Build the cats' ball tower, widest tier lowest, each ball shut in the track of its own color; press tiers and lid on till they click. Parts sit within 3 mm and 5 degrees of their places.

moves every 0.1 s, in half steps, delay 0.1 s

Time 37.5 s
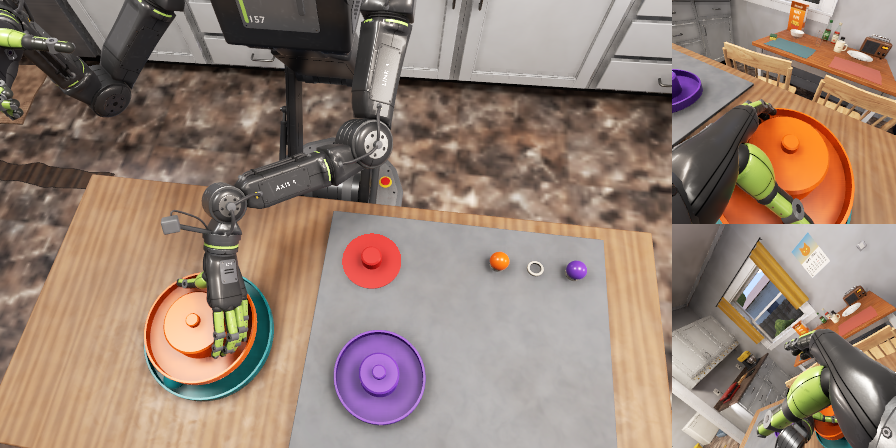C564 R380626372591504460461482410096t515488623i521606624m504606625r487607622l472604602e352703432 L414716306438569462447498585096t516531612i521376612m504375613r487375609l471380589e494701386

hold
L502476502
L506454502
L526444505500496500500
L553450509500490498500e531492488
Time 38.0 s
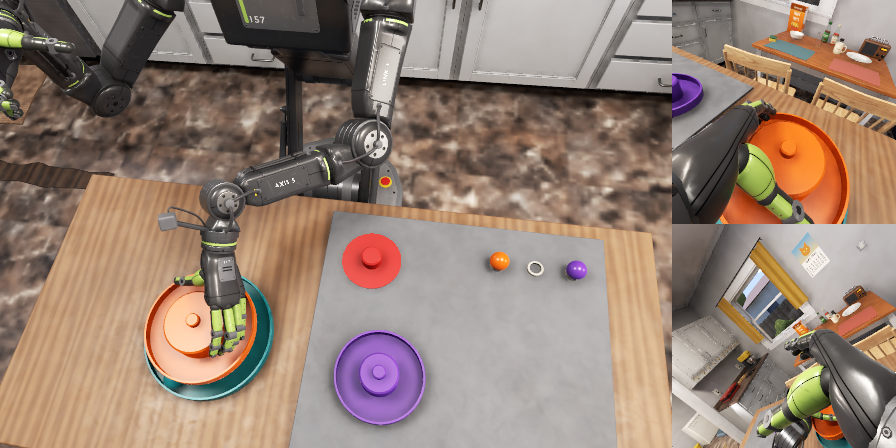C564 R380626372591504460461482410096t515488623i521606624m504606625r487607622l472604602e352703432 L414713306438568462447498585096t515531612i521376612m504375613r487375609l471380589e494699385

L583464511498486498500e552504493
L603480514498482498500e564516500
L611494516500480498500e569522508
L611500516500480498500e569522512
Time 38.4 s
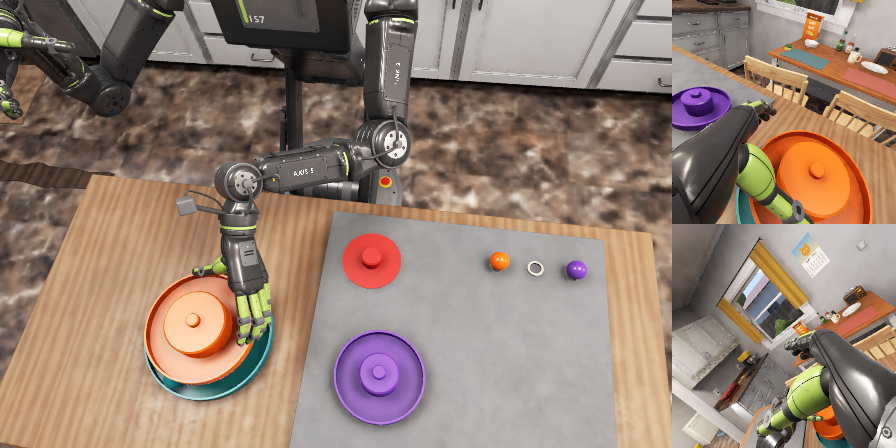C564 R380626372592504460461482410096t515488623i521606624m504606625r487607622l472604602e352703432 L431704308443569455438500579096t516531612i521376612m504375613r487375609l471380589e505700384

L611502514500480498500e569520516
L613502514500480498500e569516518
L613502516500480498500e569514520
L613502518500480496500e569512522
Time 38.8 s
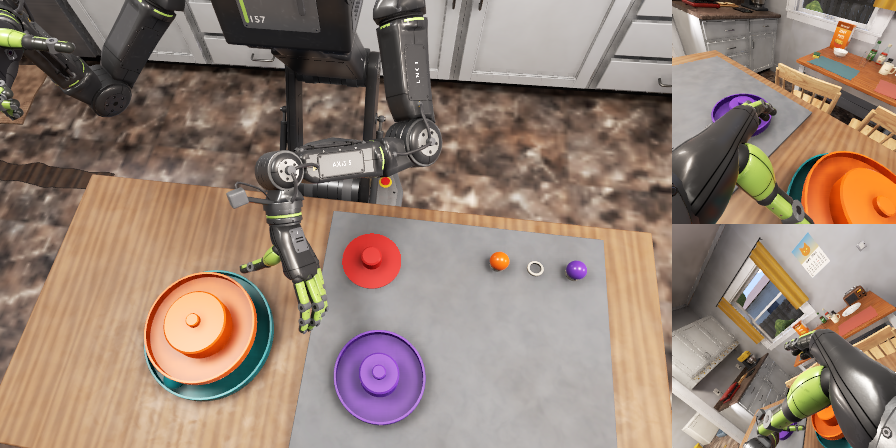C564 R380626372592504460461482410096t515488623i521606624m504606625r487607622l472604602e352703432 L454704310451569447427501569096t516531612i521376612m504375613r487375609l471380589e520705387

L611504518498480496500e567508524
L611502518498480498500e568504528
L611500520500480498500e568502530
L609500524500480498500e566500532
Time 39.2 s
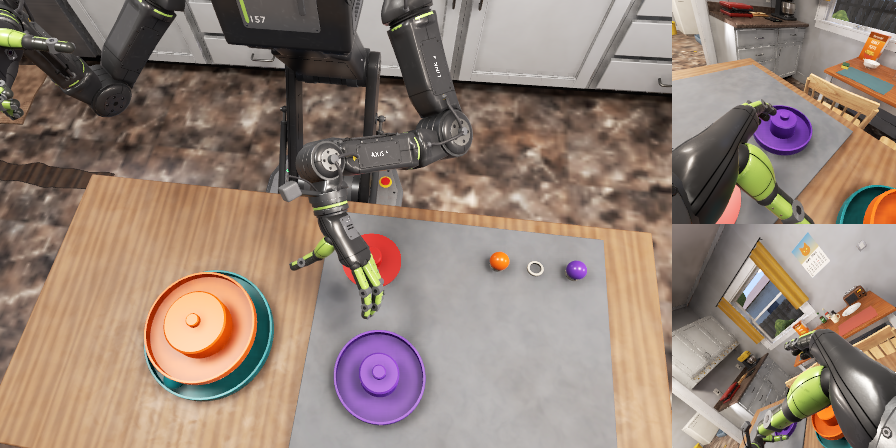C564 R380626372592504460461482410096t515488623i521606624m504606625r487607622l472604602e352703432 L479705314461569440418503557096t516531612i521376612m504375613r487375609l471380589e535707393

L608502526500480498500e566498536
L606502528500480498500e566494540
L606502532498482496500
L606500534498482496500
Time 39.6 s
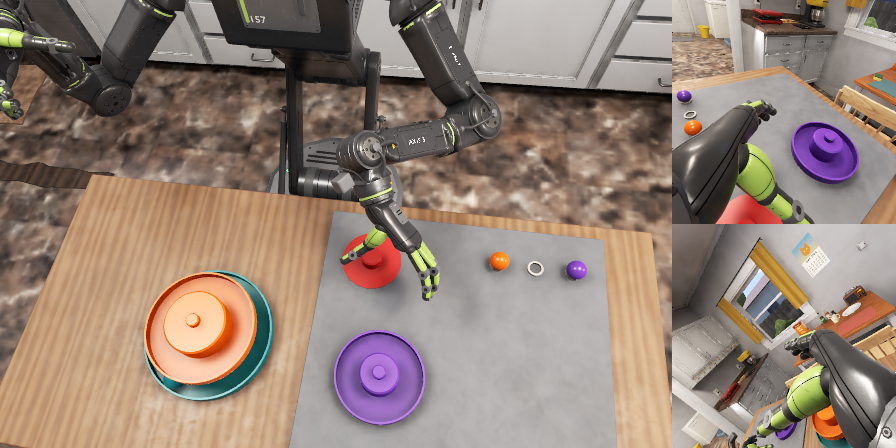C564 R380626372592504460461482410096t515488623i521606624m504606625r487607622l472604602e352703432 L502706318471570435411504545096t516531612i521376612m504375613r487375609l471380589e550706401

L604500538500480498500
L602500542500480498500e565476555
L601502549500482498500e567468560
L599502553500482498500e568462564
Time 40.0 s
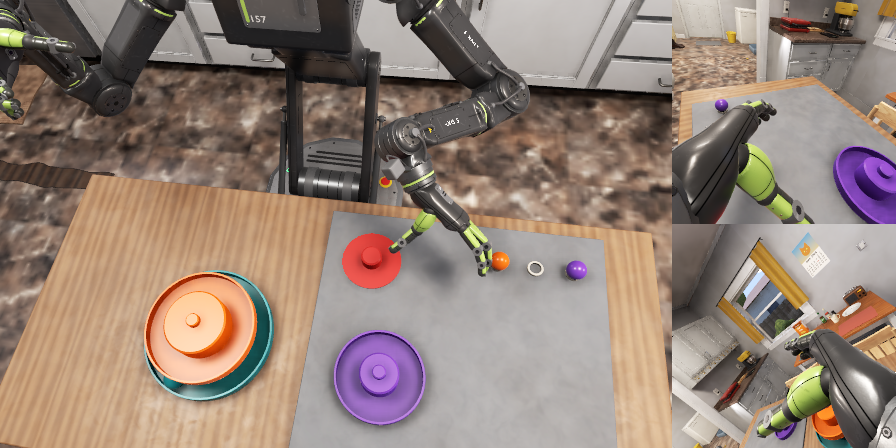C564 R381626372592504460461482410096t515488623i521606624m504606625r487607622l472604602e352703432 L525706326481570431405506532096t516531612i521376612m504375613r487375609l471380589e564703413

L593508555500482498500e564456569
L585514551498484496500
L562524539498488496500
L535532522500492498500
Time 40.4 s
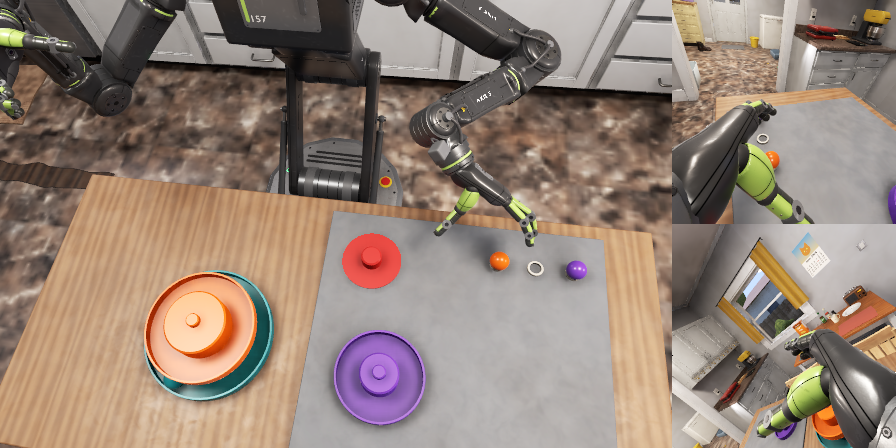C564 R381626372592504460461482410096t515488623i521606624m504606625r487607622l472604602e352703432 L546708337491569428402508520096t516531612i521376612m504375613r487375609l471380589e578693428

L517522509
L504506504
hold
hold
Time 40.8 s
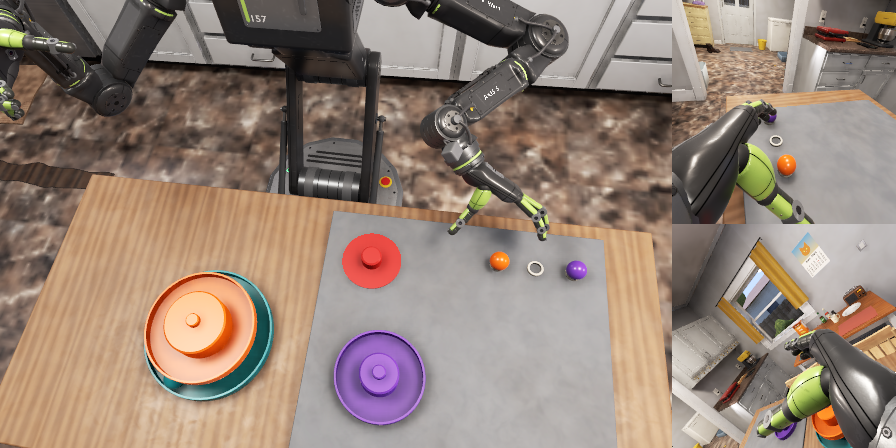C564 R381626372591504460461482410096t515488623i521606624m504606625r487607622l472604602e352703432 L551713339494569428402509517096t516531612i521376612m504375613r487375609l471380589e581691432

hold
hold
hold
L498500502
hold
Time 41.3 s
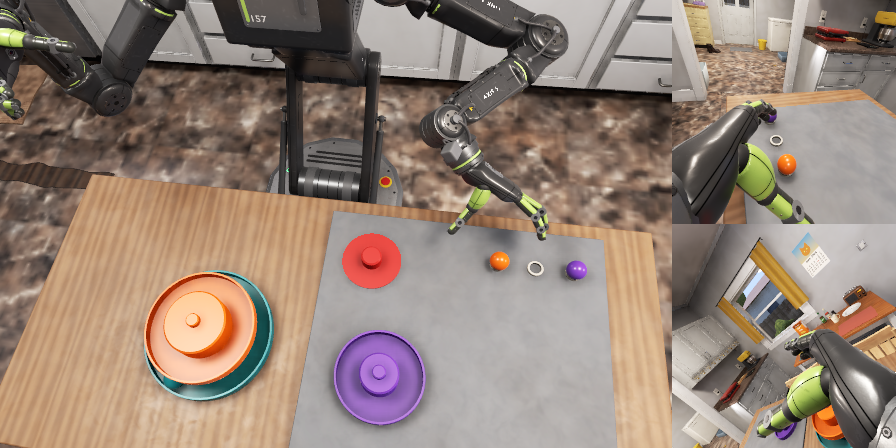C564 R381626372591504460461482410096t515488623i521606624m504606625r487607622l472604602e352703432 L550713340494569428402509517096t516531612i521376612m504375613r487375609l471380589e581691432

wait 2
Lt500499500i500501501m500501500
Lt500496503i501505505m500503502r500509504l500501501
Lt500490507i502511509m501509506r500543506l500517512
Lt500486509i502514509m502514509r501576482l505558513
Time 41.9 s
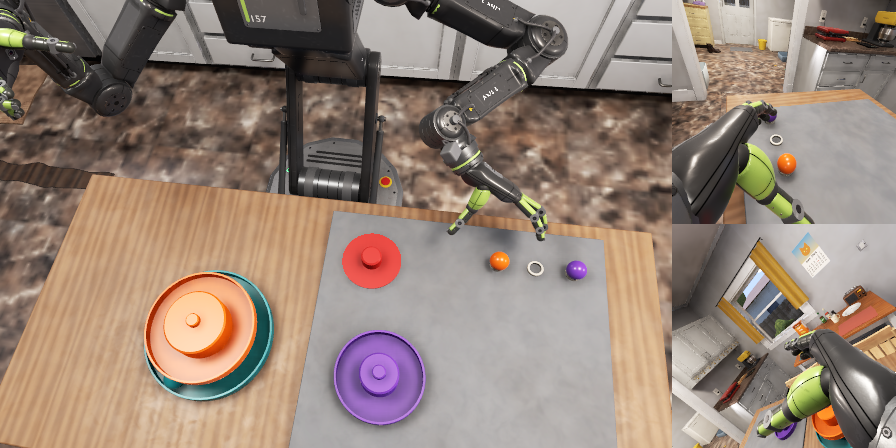C564 R381626372591504460461482410096t515488623i521606624m504606625r487607622l472604602e352703432 L550713340494569428402509517096t516530613i521377614m504376614r488377611l471380589e580692432

Lt500486507i502514507m502514509r502569459l508576485
Lt501491504i501508504m501510506r501537454l507556457
Lt500495502
Lr501502493l500502481
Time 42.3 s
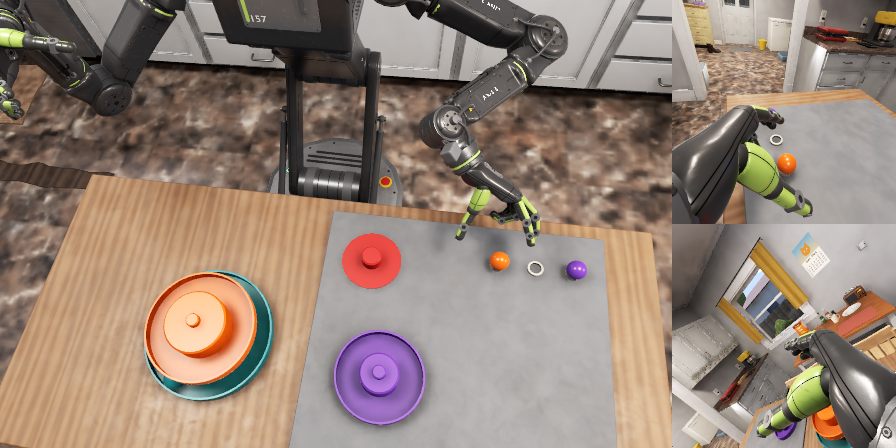C564 R381626372591504460461482410096t515488623i521606624m504606625r487607622l472604602e352703432 L550713340494570428402509517096t516514622i524393624m506392624r489459577l478459579e580692432

Lr501500498l500500496
L502502500t499484501i500512501m500512500r500499498l500500498
L508512494t500488501
L513520489t500487500i500513500m500512500
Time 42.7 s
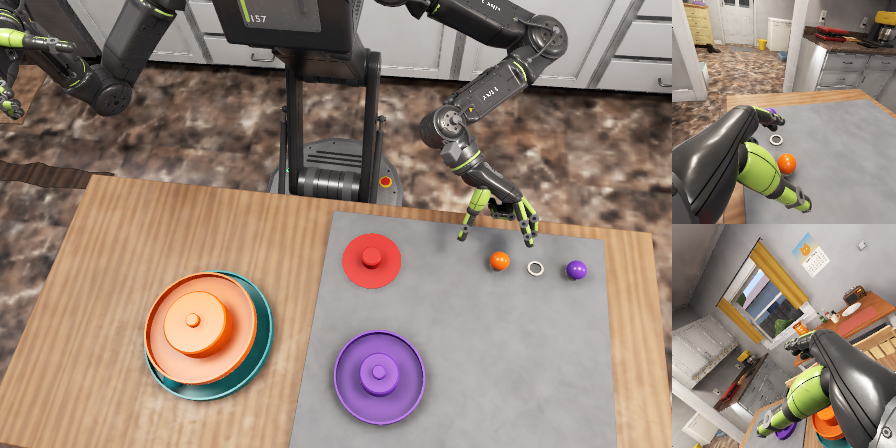C564 R381626372591504460461482410096t515488623i521606624m504606625r487607622l472604602e352703432 L550714339494569428402509517096t515508624i524398625m506397625r490460567l478461561e580692432

L517524489t500489500i500512500m500512500
L515524489t500493500i500512500m500512500
L512524491t500493500i500505500m500505500e498506502
L506524496t500499500e498504500
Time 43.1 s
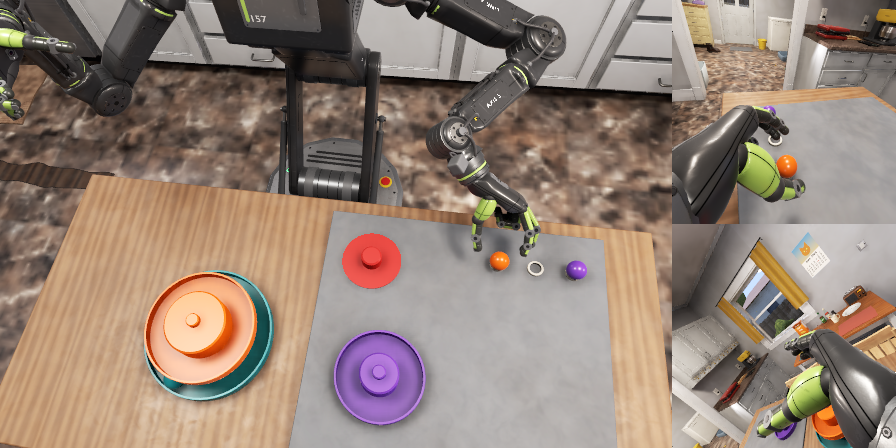C564 R381626372591504460461482410096t515488623i521606624m504606625r487607622l472604602e352703432 L554719336494570428402509517062t515492624i524416625m506414625r490460566l478461560e580693433

L502520500t500490500i500504500m500504499r500500499l501500499
L502518502t500498500i500502500m500503500r500500499l501500500
L500518502t501489499i499506500m500506499r500500499l500500499
L500518502t500502500i500499500m501500500r500500501l500500501
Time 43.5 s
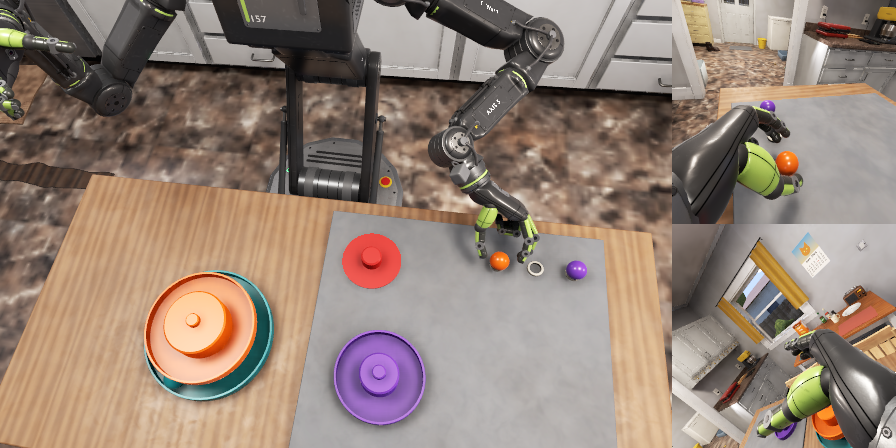C564 R381626372591504460461482410096t515488623i521606624m504606625r487607622l472604602e352703432 L555724336494570428402509517051t515485624i524419625m506418625r490460566l479461559e580694433

L500516502
L498512502m500498501
L498504502
Lt500501500
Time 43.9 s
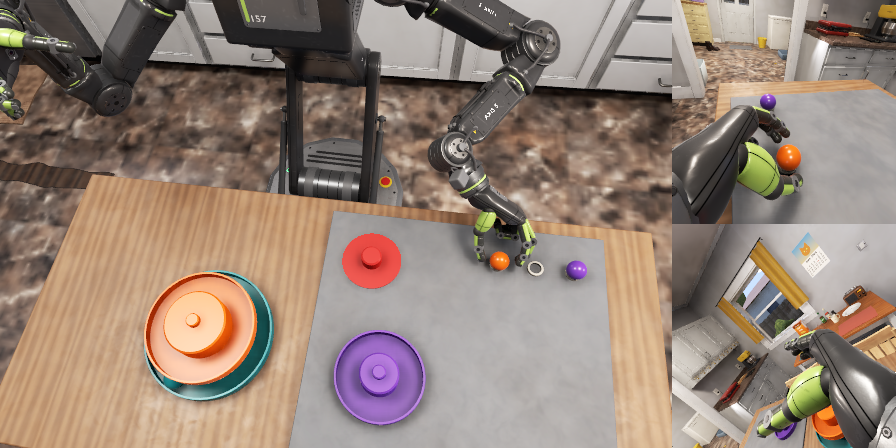C564 R381626372591504460461482410096t515488623i521606624m504606625r487607622l472604602e352703432 L555728335494570428402509517053t515486624i524419625m507419625r490460567l479461560e579696434

Lr500500499
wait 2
Lt500494500i500506500m500506500
Lt500488500i500512500m500512500
Lt500488500i500512500m500513500
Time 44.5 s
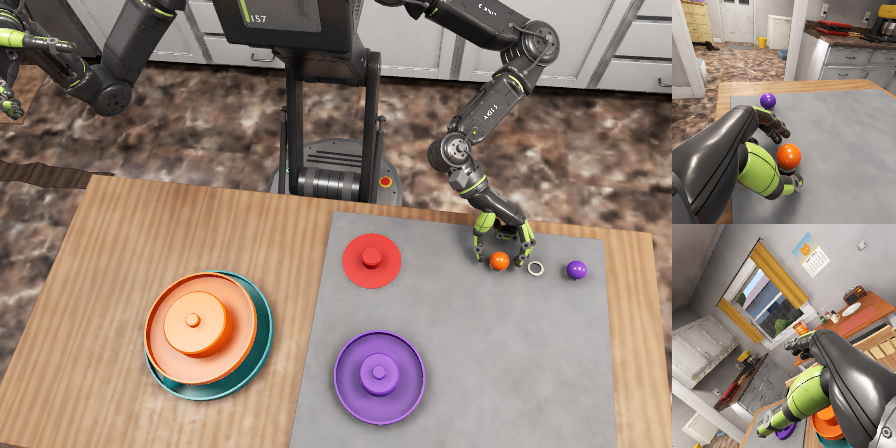C564 R381626372591504460461482410096t515488623i521606624m504606625r487607622l472604602e352703432 L555728335494570428402509517047t515484624i524422625m506422626r490460566l479461560e578696434

Lt500489500i500512500m500513500
Lm500506500
Lt500498499i500501499m500502498l500500499
Lt501490497i499502498m500504497r500500498l500500498
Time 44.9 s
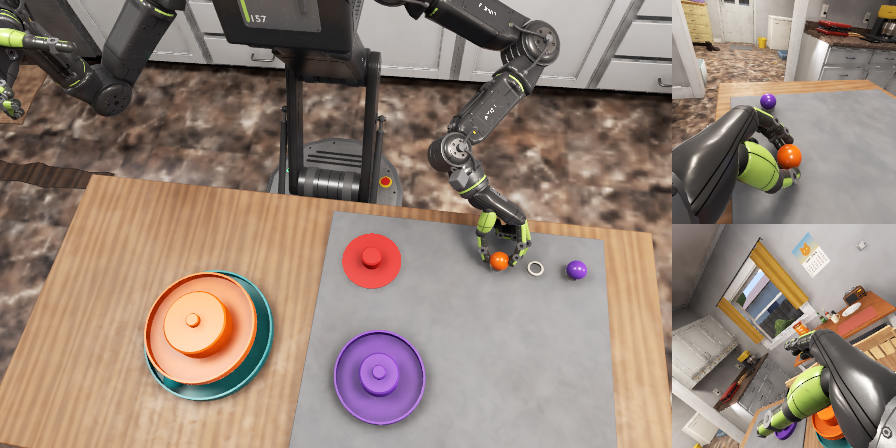C564 R381626372591504460461482410096t515488623i521606624m504606625r487607622l472604602e352703432 L555728336494569428402509516030t515477625i524432626m506432627r490460566l479461560e579696434

Lt502483495i499506498m500507496r500500497l501500497
Lt501482495i499507498m500508497r500500497
Li499509498m500509497r500500497l501499497
Lt501484496r500500497
Lr500500497l500500498
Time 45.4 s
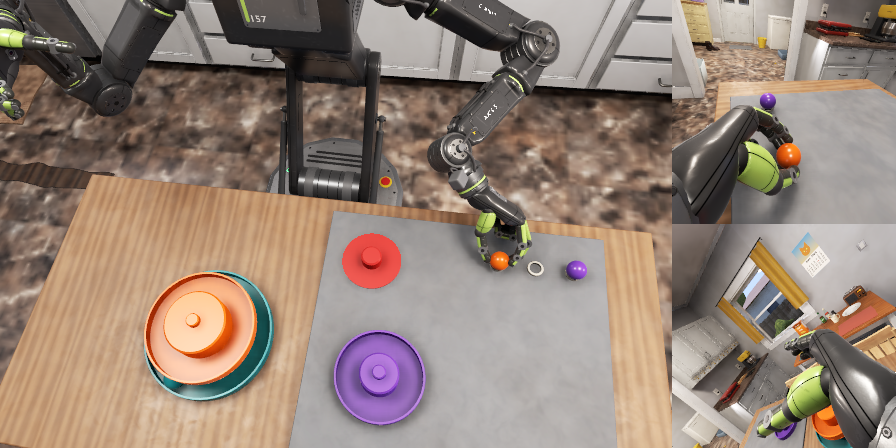C564 R381626372591504460461482410096t515488623i521606624m504606625r487607622l472604602e352703432 L554728335494570428402509517029t515475624i524432625m506431625r490460562l479461556e578696434

Lr500500497l500500498
L500494502
L496478500r500499497l500499498
L486460495500504500500
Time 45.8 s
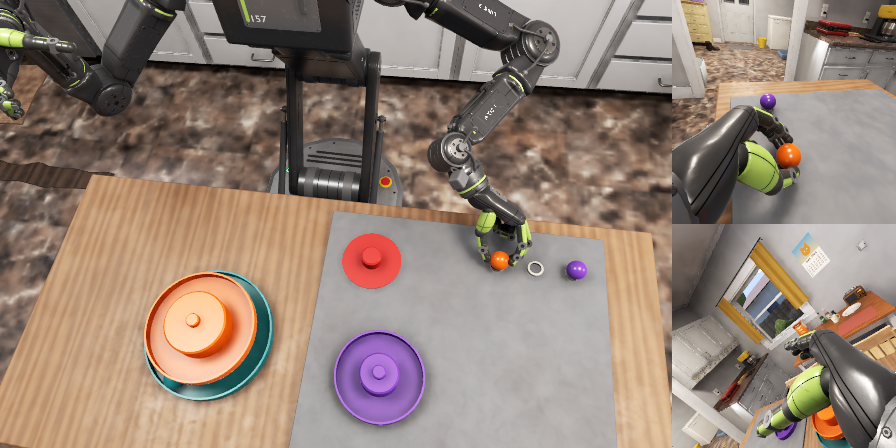C564 R381626372591504460461482410096t515488623i521606624m504606625r487607622l472604602e352703432 L555728335494570428402509517029t515476624i524432625m506431625r490460559l479460553e579696434

L459454480500510500500
L430458466500516500500r500499499l500499498e471522451
L412468459500518500500e459532442
L406476459500520500500e453534442
